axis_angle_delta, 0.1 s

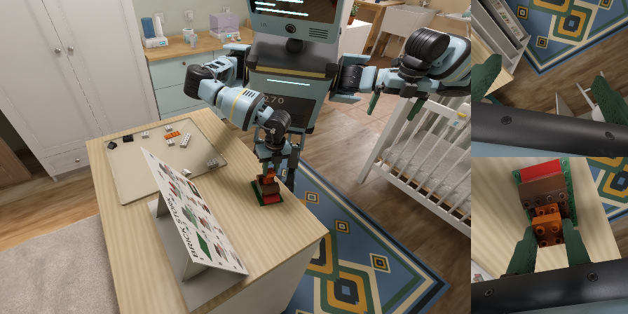R 473 -3 959, 0 0 -100, -48 88 0, 31. L 338 340 1185, 0 0 -100, 0 100 0, 110. Base. Camera 1100 17 1583, -72 -18 -67, -25 97 2

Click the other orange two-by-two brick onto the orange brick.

right position: 0.0 -0.1 -0.3; gripper: 0.0
left position: 0.0 0.0 0.0
